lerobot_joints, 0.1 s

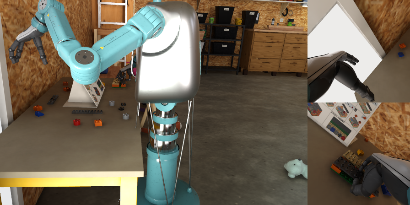R joints 26 68 -44 38 144 -48 -82, 394 -630 751, 2 11 -99, 97 23 5, 16, tips 17 25 107, 17 67 108, 6 44 64. L joints 48 50 -17 119 47 -101 36, 501 328 1041, 0 0 -100, -100 -8 0, 96, tips 15 12 123, 21 -106 124, 4 -106 125. Torso joints 302. Base. Camera -130 1251 1223, 14 -94 -31, -98 -17 5
{"right_j1.pos": 26.3, "right_j2.pos": 67.5, "right_j3.pos": -44.4, "right_j4.pos": 38.4, "right_j5.pos": 144.0, "right_j6.pos": -48.5, "right_j7.pos": -82.5, "right_grip.pos": 16, "right_thumb_x.pos": 17.2, "right_thumb_y.pos": 25.2, "right_thumb_z.pos": 106.6, "right_index_x.pos": 17.4, "right_index_y.pos": 67.3, "right_index_z.pos": 107.9, "right_middle_x.pos": 6.3, "right_middle_y.pos": 44.5, "right_middle_z.pos": 63.7, "left_j1.pos": 47.6, "left_j2.pos": 50.1, "left_j3.pos": -16.6, "left_j4.pos": 119.3, "left_j5.pos": 46.9, "left_j6.pos": -101.2, "left_j7.pos": 36.0, "left_grip.pos": 100, "left_thumb_x.pos": 15.1, "left_thumb_y.pos": 12.0, "left_thumb_z.pos": 123.1, "left_index_x.pos": 21.2, "left_index_y.pos": -105.7, "left_index_z.pos": 124.2, "left_middle_x.pos": 4.1, "left_middle_y.pos": -106.2, "left_middle_z.pos": 125.3, "t1.pos": 301.8, "forward.pos": 0.0, "left.pos": 0.0, "turn_left.pos": 0.0}

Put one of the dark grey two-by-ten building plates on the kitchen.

{"right_j1.pos": 26.6, "right_j2.pos": 67.1, "right_j3.pos": -44.4, "right_j4.pos": 37.8, "right_j5.pos": 143.8, "right_j6.pos": -48.6, "right_j7.pos": -82.7, "right_grip.pos": 1, "right_thumb_x.pos": 17.4, "right_thumb_y.pos": 29.3, "right_thumb_z.pos": 104.8, "right_index_x.pos": 18.3, "right_index_y.pos": 61.5, "right_index_z.pos": 105.7, "right_middle_x.pos": 6.3, "right_middle_y.pos": 44.5, "right_middle_z.pos": 63.6, "left_j1.pos": 47.6, "left_j2.pos": 50.1, "left_j3.pos": -16.6, "left_j4.pos": 119.3, "left_j5.pos": 46.9, "left_j6.pos": -101.2, "left_j7.pos": 36.0, "left_grip.pos": 100, "left_thumb_x.pos": 15.1, "left_thumb_y.pos": 12.0, "left_thumb_z.pos": 123.1, "left_index_x.pos": 21.2, "left_index_y.pos": -105.7, "left_index_z.pos": 124.2, "left_middle_x.pos": 4.1, "left_middle_y.pos": -106.2, "left_middle_z.pos": 125.3, "t1.pos": 301.8, "forward.pos": 0.0, "left.pos": -0.1, "turn_left.pos": 0.0}
